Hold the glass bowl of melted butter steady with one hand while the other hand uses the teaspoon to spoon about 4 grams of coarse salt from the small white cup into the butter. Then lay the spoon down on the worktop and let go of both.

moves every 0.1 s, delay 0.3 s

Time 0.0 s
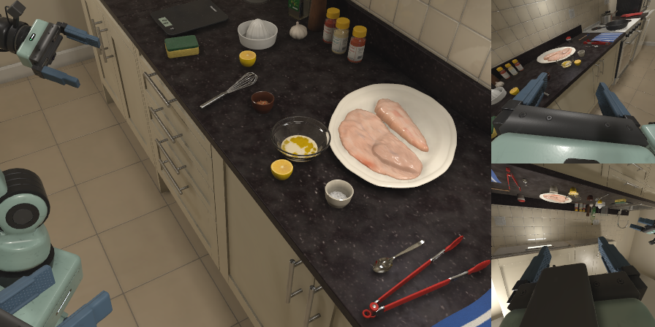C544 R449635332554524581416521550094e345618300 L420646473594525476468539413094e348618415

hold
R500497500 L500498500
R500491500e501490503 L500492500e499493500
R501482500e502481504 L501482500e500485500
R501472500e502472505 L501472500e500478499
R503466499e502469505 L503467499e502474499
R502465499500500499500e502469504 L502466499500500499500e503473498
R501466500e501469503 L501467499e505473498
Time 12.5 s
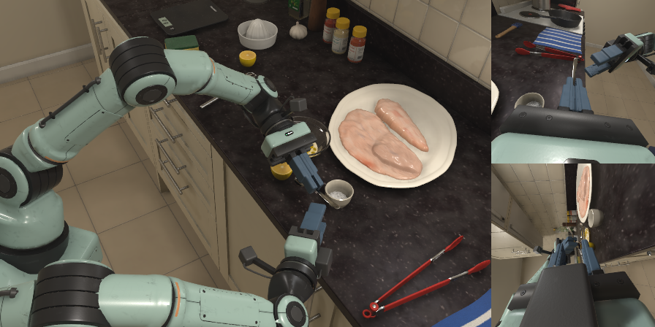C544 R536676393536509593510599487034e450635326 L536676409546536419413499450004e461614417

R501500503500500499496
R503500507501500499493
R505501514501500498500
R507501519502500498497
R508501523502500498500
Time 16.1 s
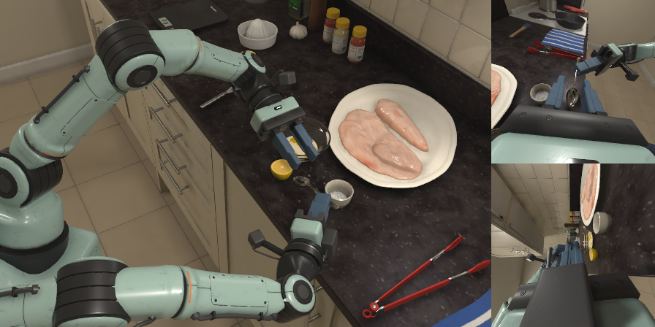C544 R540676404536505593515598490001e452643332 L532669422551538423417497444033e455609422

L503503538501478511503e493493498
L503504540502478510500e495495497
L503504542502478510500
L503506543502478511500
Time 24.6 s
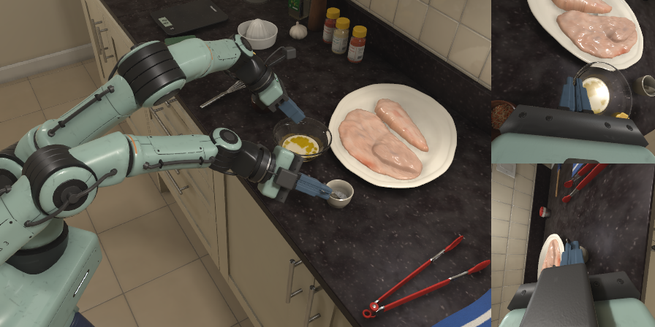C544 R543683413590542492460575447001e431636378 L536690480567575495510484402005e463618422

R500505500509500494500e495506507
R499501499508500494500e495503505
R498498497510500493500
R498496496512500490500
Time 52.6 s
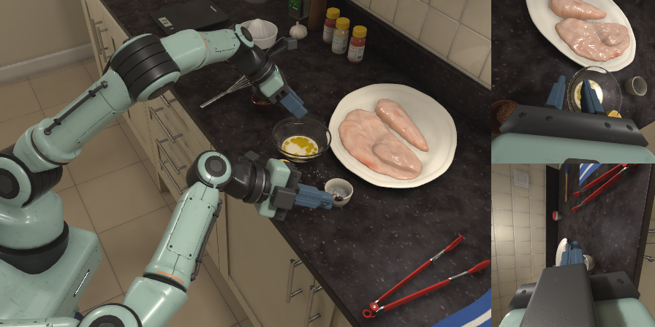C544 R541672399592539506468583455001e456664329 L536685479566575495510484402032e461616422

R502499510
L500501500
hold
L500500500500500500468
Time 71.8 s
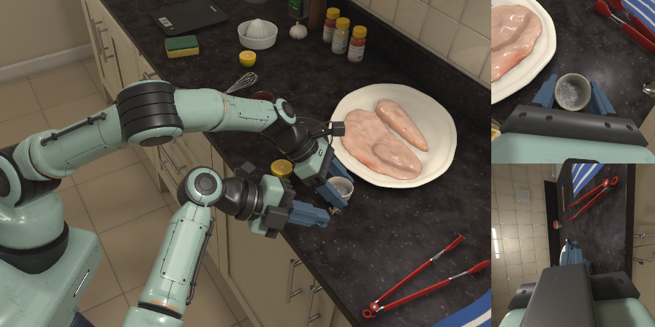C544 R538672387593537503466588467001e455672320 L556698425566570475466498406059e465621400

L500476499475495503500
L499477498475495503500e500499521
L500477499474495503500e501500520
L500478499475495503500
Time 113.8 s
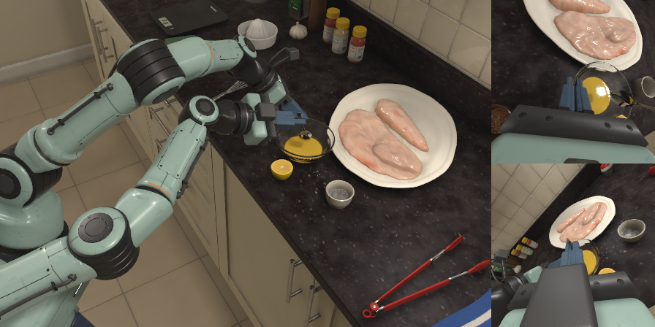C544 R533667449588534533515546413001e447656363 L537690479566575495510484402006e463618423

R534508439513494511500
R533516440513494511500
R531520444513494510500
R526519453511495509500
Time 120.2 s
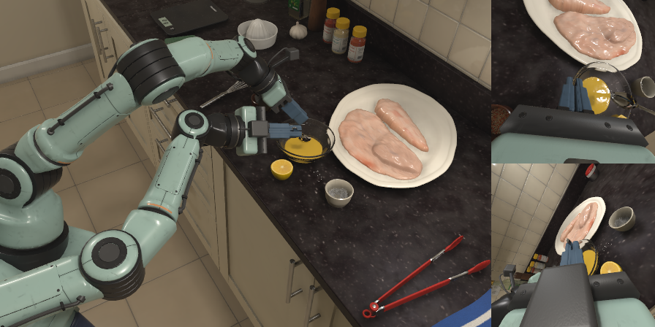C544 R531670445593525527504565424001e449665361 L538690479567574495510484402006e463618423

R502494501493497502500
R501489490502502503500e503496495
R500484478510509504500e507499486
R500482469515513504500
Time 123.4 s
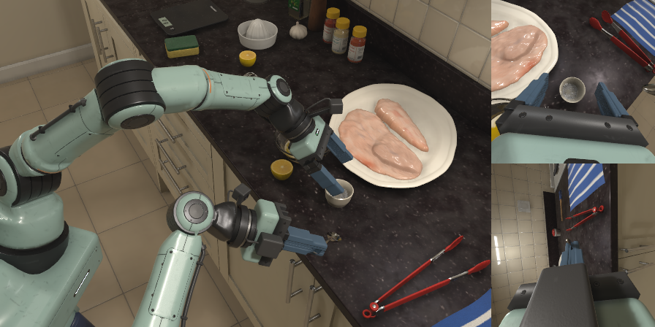C544 R535672372592538501464587467001e452678309 L553685425566571476466500406090e458613400

L501506500500500500497
L502512499500500500493
L504521498
L505527497500500500497
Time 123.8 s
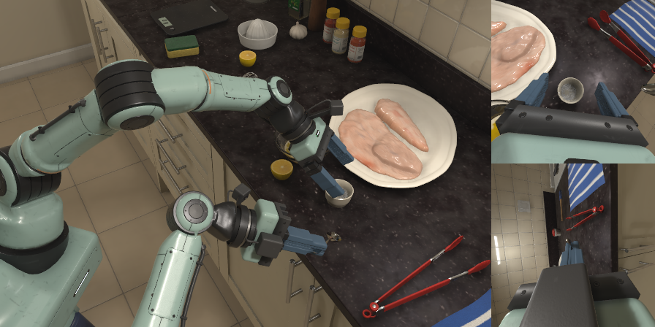C544 R535672372592538501464587467001e452678309 L553685425566571475465500406090e458613400

L506530497
L505528498
L504522499e510514498
L503516499
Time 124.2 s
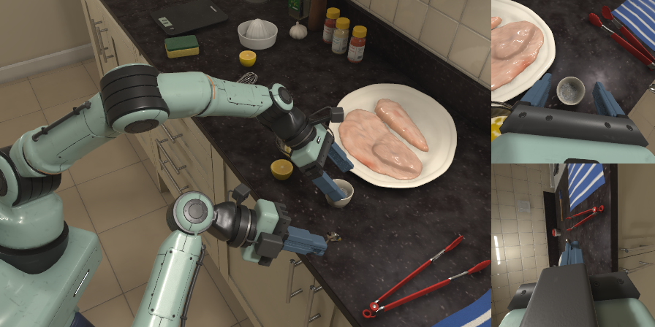C544 R535672372592538501464587467001e452678309 L554690424566571475465500406080e461615400

L502509499
L501505500
hold
hold
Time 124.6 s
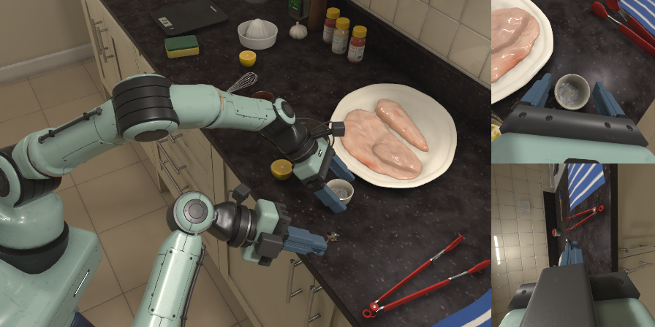C544 R535672372592538501464587467001e452678309 L556698424566571475465500406080e464619400

hold
L500500499500500500468
hold
hold
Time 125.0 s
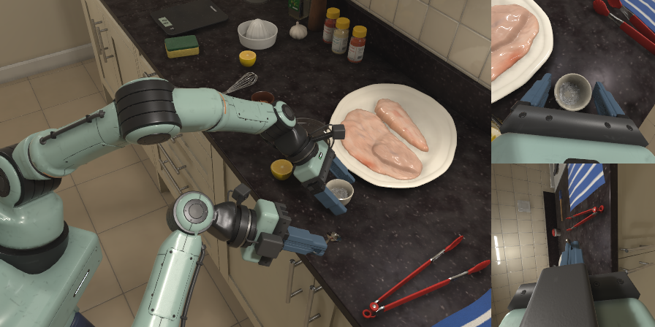C544 R535672372592538501464587467001e452678309 L556699424566571475465500406080e464620400

hold
hold
hold
hold
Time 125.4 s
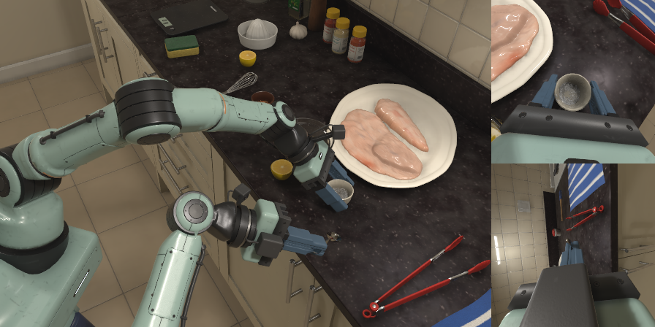C544 R535672372592538501464587467001e452678309 L556699423566571475465500406059e464620400

L500495500503500500500
L500491500506500499500
L500485500512500498500
L499483501517500496500
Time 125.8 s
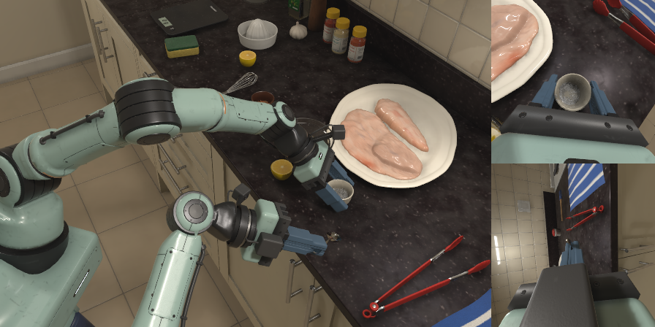C544 R535672372592538501464587467001e452678309 L556699423566571475465500406059e464620400

L500484500522500496500
L500486501524500495500e487495468
L500489500526500495500
L500490500525500495500
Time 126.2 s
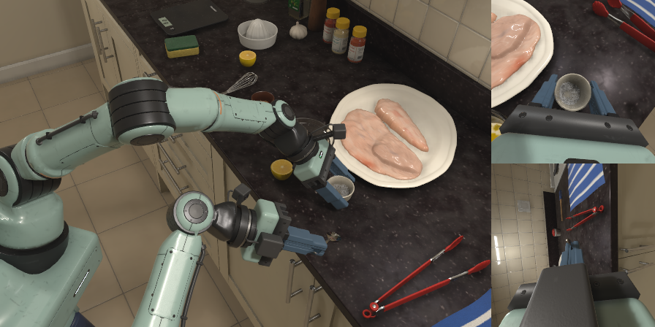C544 R535672372592538501464587467001e452678309 L556695423568571482465510407059e462618396

L500492500521500496500
L499494500516500497500
L500496500505500499500
L500497500496500501500
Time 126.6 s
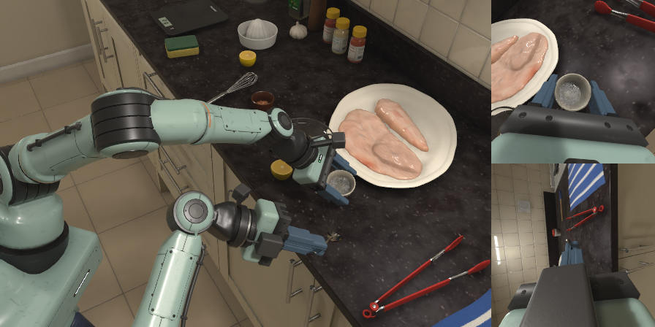C544 R535672372592538501464587467001e452678309 L556691423572570501467536413059e458617386

L500498500486500503500
L500498500479500504500e505493526
L500497500476500504500
L499497499474500505500
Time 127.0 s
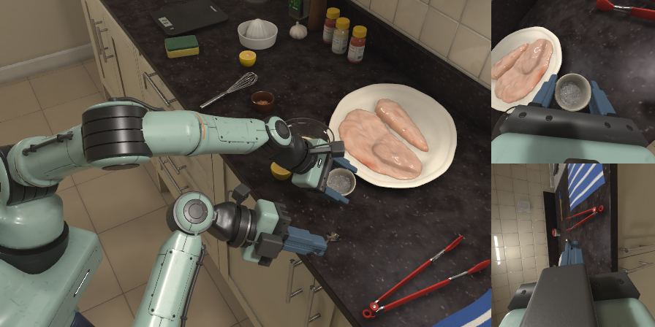C544 R535672372592538501464587467001e452678309 L556690423573568509467546417059e456617383

L500496499474500505500
L499496500474500505500
L500496500474500505500
L500495500474500505500
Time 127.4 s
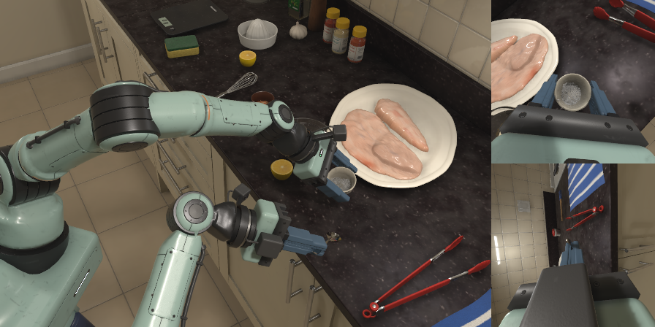C544 R535672372592538501464587467001e452678308 L556689423570571492466524409059e458615391

L500494500474500505500
L499494500475500505500e510510527
L499494500475500505500
L500494500475500505500
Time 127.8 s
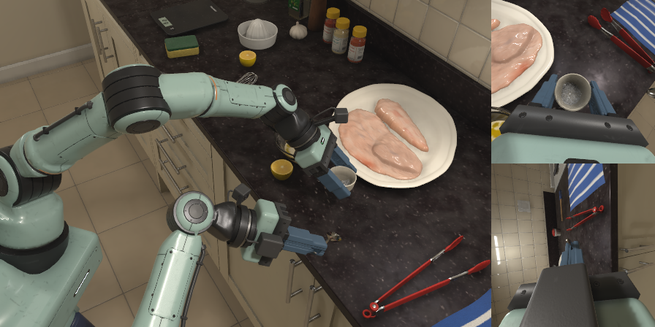C544 R535672372592538501464587467001e452678308 L556688423566570472465496406059e461615402

L500493500474500505500
L500493500474500505500
L500492500474500505500
L500492500474500505500
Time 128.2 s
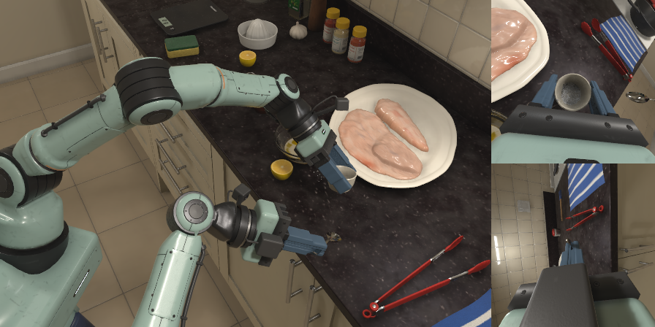C544 R535672372592538501464587467001e452678309 L556686423562564454467468411059e464618410

L500491500474500505500
L500491500474500505500
L500491501476500505500e508518519
L500492501479500504500
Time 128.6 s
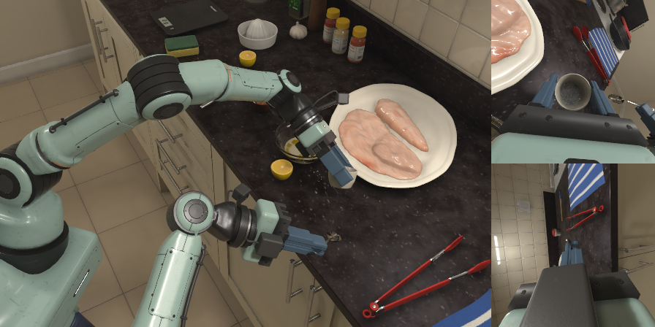C544 R535672372592538501464587467001e452678309 L556684423559552438469443424059e467623419

L500494501485500502500
L500498500492500501500
L499500500498500500500
L499501500504500499500
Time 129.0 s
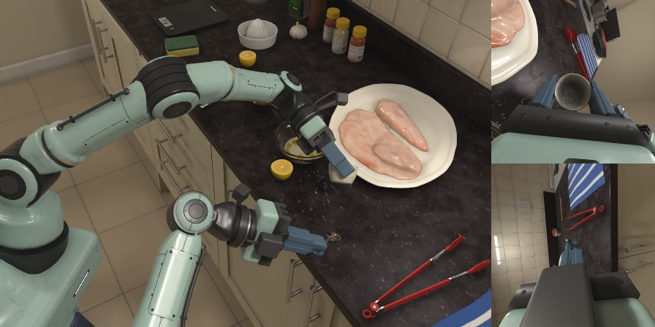C544 R535672372592538501464587467001e452678309 L556681423556537426473423442059e469628426

L500503500511500498500
L500506499518500497500
L500508499523500496500
L500509499525500495500
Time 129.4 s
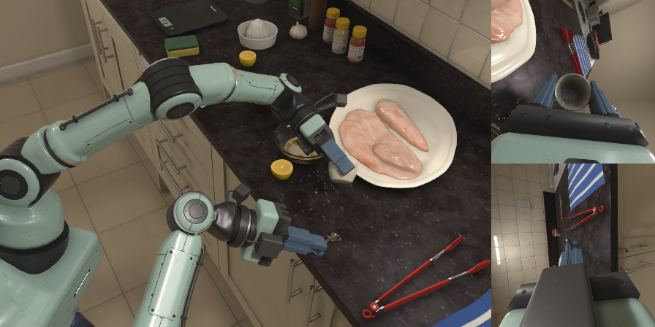C544 R535672372592538501464587467001e452678308 L556681423556532424474420447059e469629427

L500509500526500495500e493484475
L500510500526500495500e493486474
L500512500526500495500e494487472
L499514500526500495500
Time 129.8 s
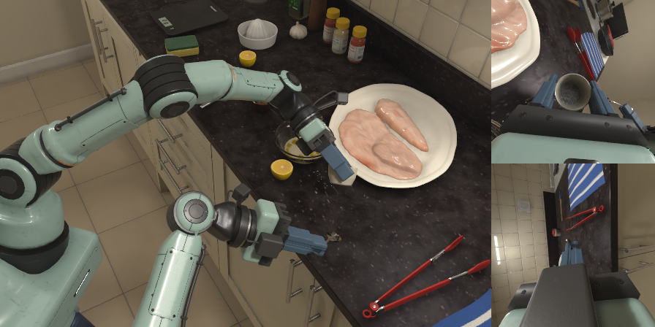C544 R535672372592538501464587467001e452678308 L556683423558545432471434431059e468625422

L499516500526500495500
L500518499526500495500
L500520499525500495500
L499519499524500496500
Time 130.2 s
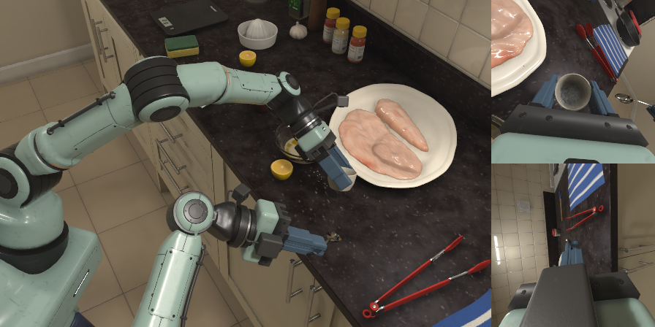C544 R534672372592538501464587467001e452678309 L556686423561559447467457416059e466620414

L499519500520500496500e497501475
L500519499516500497500
L500517500511500498500
L500513500507500499523
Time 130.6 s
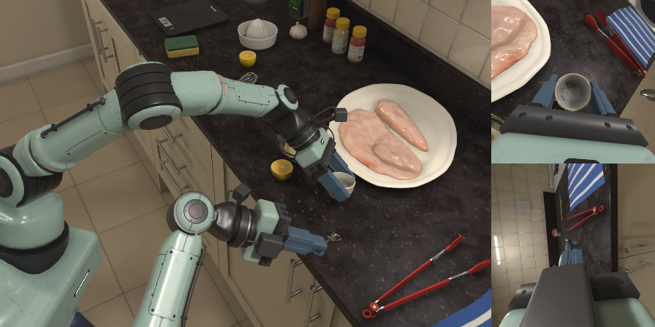C544 R535672372592538501464587467001e452678308 L556692423564568464466484408059e464618405

L500508500
hold
hold
hold
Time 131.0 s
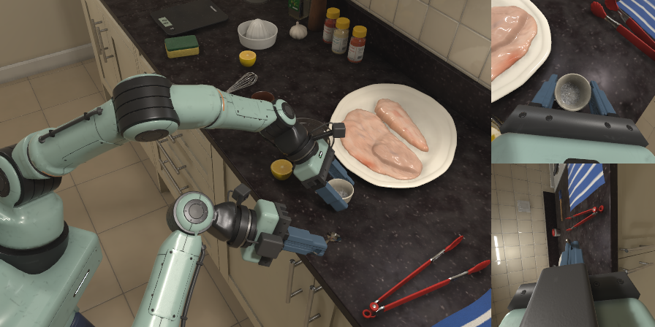C544 R535672372592538501464587467001e452678309 L556698423566571475465499406067e464619400

hold
hold
hold
L499493500
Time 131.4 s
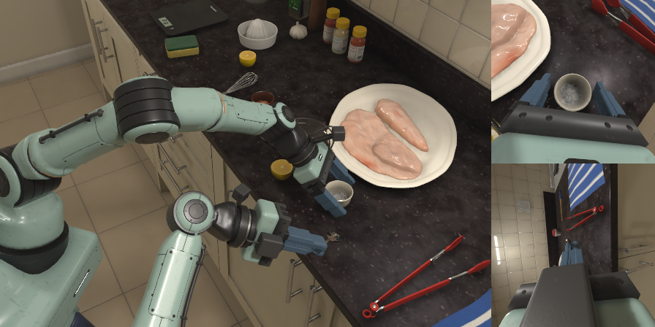C544 R535672372592538501464587467001e452678309 L556699422566571475465500406082e464620400

L498485501500500500497
L497473502
L495464506500499500492
L492461517499496501500e486481504
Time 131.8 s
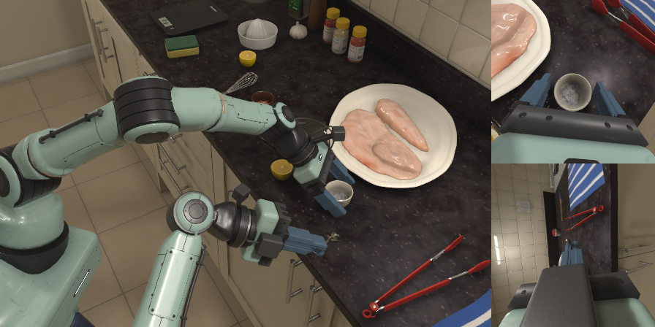C544 R535672372592538501464587467001e452678309 L556699423566571475465500406082e464620400

L488464531497493501491e487482509
L484471547496489502500
L481477559495486503492
R500500500 L479482566495485503500
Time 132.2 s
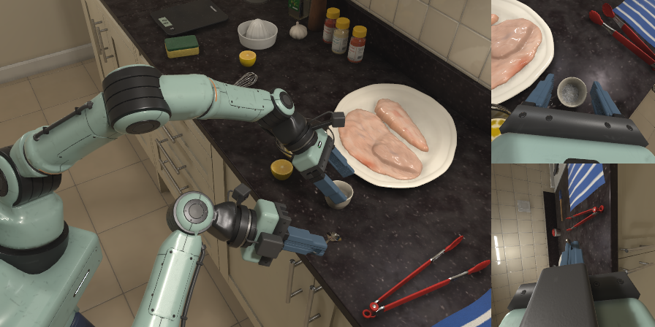C544 R535672372592538501464587467001e452678309 L554689424566571476466500406070e460614400

L478485569495484503492e497495525
L477490570495484503500e500499525
L476494570495484503495e502503526
L476498569495484503500e503505528
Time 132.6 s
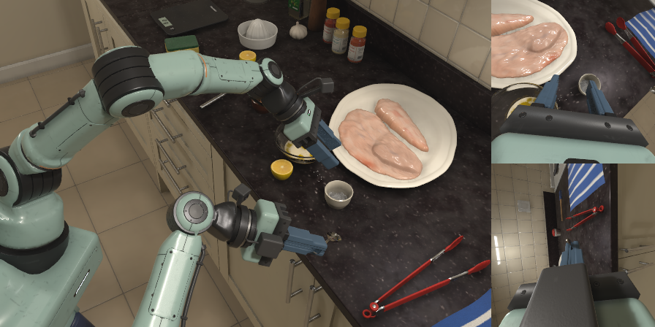C544 R535672372592538501464587467001e452678308 L549681440567572481479495402053e457610406

L476499567495484503500e504506528
L480500556496487503500
L484500543497490502500
L491501525
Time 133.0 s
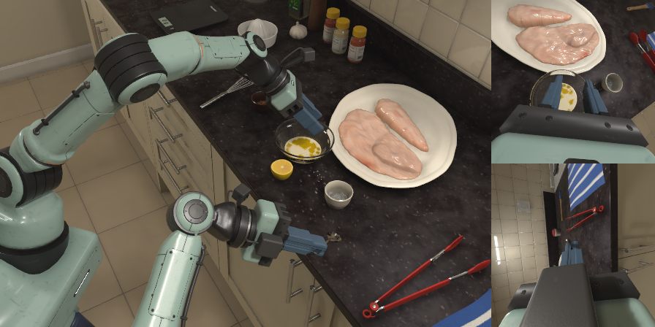C544 R535672372592538501464587467001e452678308 L542678462567573489496489401040e457610414

L495501513499497501500
hold
hold
hold
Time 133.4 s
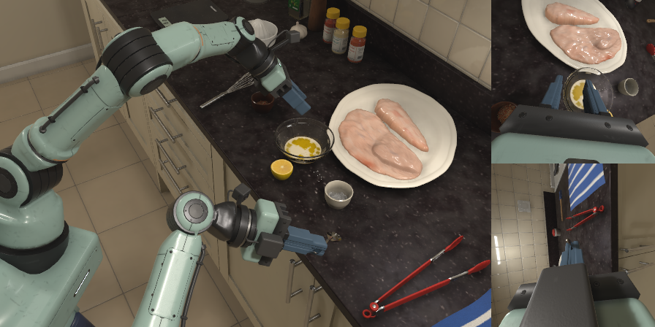C544 R535672372592538501464587467001e452678308 L537678478567574495509485402040e458612421

hold
R502500508498499500500 L502505499500500500494
R504499518496499500500 L503511499500500500491
R509499535493497501500e508488532 L505519498
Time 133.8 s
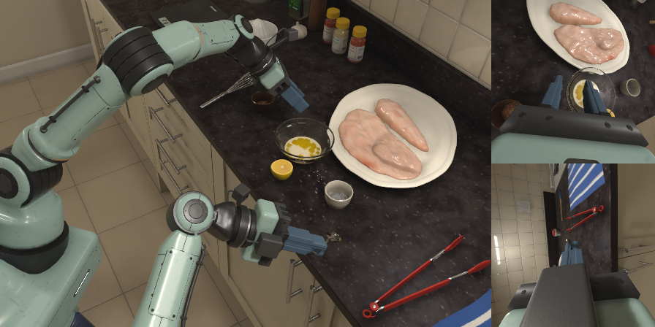C544 R535672372592538501464587467001e452678308 L536678479566575495510484402040e459612422

R512498548491497501500e509483546 L505525499
R515498559489496502500e508480557 L504526499
R515498564488496502500e505477564 L502524499
R515497565487495502500e500476568 L501518500
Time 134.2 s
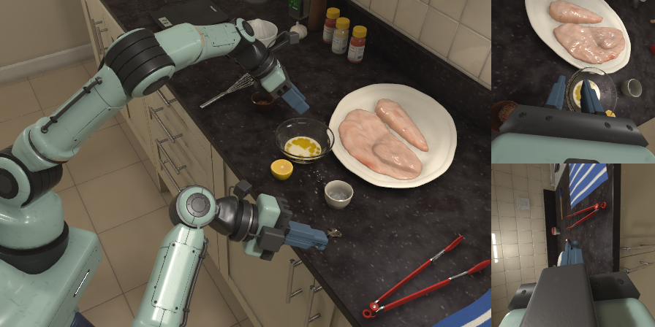C544 R536672376592539500464586464001e453676312 L537681479566575495510484402031e459613422

R514497563488495501500e496476569 L500513500
R512498554489496501500e492480561
R508498541492497501500e491485548 L500504500
R505499525 L500501500
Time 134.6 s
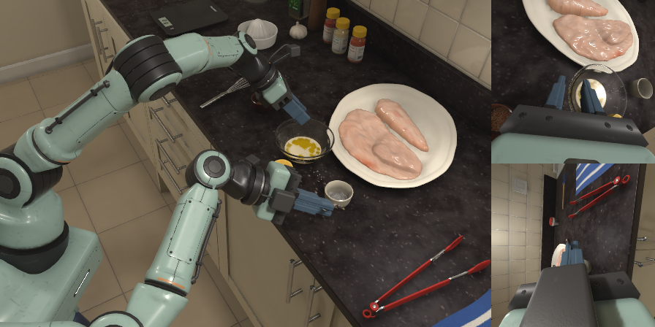C544 R541671395591541499464580452001e456669331 L538688478566575495510484402031e462616423

hold
hold
L500500500500500500468
hold
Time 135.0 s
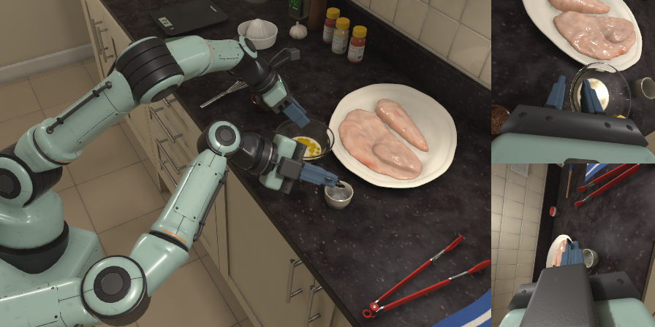C544 R544671410591542498465574443001e453664348 L538690478566575495510484402031e463617423

L500500500
hold
hold
hold
